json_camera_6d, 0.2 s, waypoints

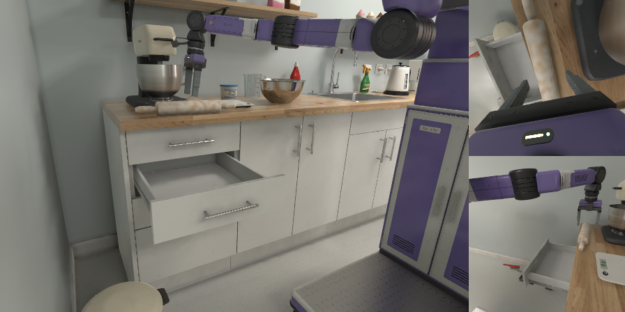R -174 -257 1155, -14 96 24, -43 -28 86, 90. Camera 1107, 2 -95 -30
{"arm": {"position": [-0.174, -0.257, 1.155], "rotation": [-0.890, -0.017, -0.456, -0.433, -0.280, 0.856], "gripper": 0.090}}

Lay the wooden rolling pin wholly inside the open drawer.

{"arm": {"position": [-0.180, -0.225, 1.161], "rotation": [-0.889, -0.018, -0.458, -0.435, -0.281, 0.856], "gripper": 0.082}}
